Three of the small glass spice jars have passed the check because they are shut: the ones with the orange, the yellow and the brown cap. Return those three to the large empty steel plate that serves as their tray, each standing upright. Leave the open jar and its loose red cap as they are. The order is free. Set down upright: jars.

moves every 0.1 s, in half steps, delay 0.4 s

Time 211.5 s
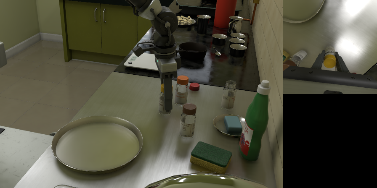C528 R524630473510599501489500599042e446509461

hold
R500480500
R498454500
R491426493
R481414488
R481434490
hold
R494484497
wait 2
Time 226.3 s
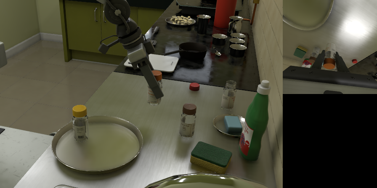C528 R514613460546589500499500600042e427481458

R428544427500512502500
R448554448
R467558468
R484552482498502500500
R491542491
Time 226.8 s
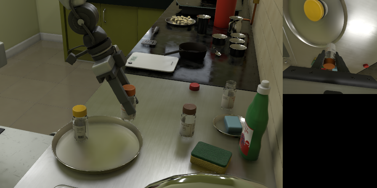C528 R495616440545589494514499599042e420476450

R496526498
hold
hold
hold
hold
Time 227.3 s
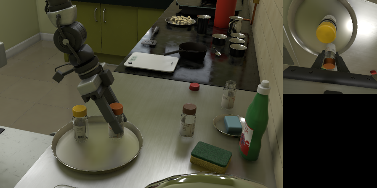C528 R488626433545589492517500599042e426481446

hold
R500502500500500500530
hold
hold
hold
R500482500
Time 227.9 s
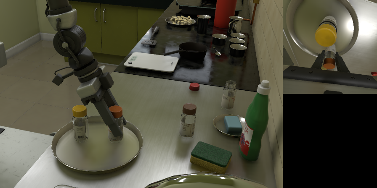C528 R488628433545589492517500598043e427482446

R500450500
R504416500
R510390503
R531388508500498500500
R561402515500496500500
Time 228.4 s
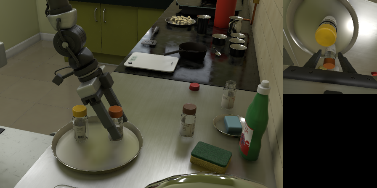C528 R488627433545589492517500598072e427482446

R592428523500492500516
R613460529502490500500
R625486532500490500500
R631500533500490500500
R623504532500490500500
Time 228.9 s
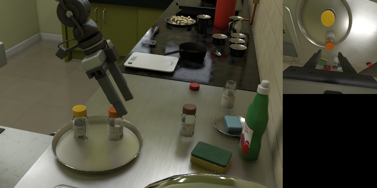C528 R494608434545589492516500599072e414471447

R610504527500492500500
R584504520
R556504517500496498500
R531502510
hold
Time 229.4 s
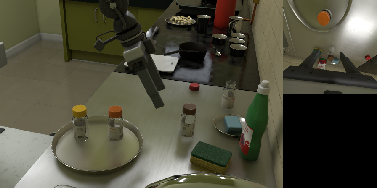C528 R518605440545589495509500600088e423478448

hold
hold
hold
hold
R517528496
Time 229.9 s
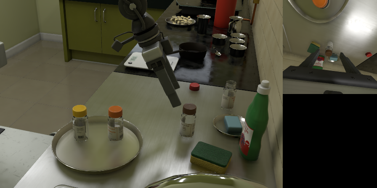C528 R527605443545589497507500600088e429484448

R535558492
R550586490
R553594490
R549588492
R543578495
R533562496
R524544499500500500460
